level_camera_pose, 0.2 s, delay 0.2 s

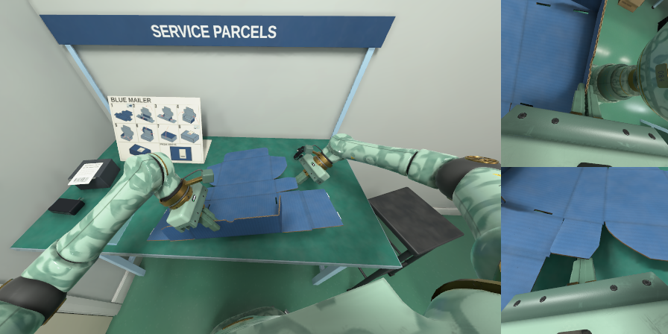R 167 514 399, -67 71 -21, -29 1 96, 0. L -94 428 197, 52 84 -14, -3 -15 -99, 2. Base. Head -15 46. Camera 586, 0 72 69, 100 0 0
R542628350433571479471501596000 L476607299552584486497485401002 B500500500 E500500

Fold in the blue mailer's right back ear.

R533617351433571479471501596000 L476607299552584486497485401000
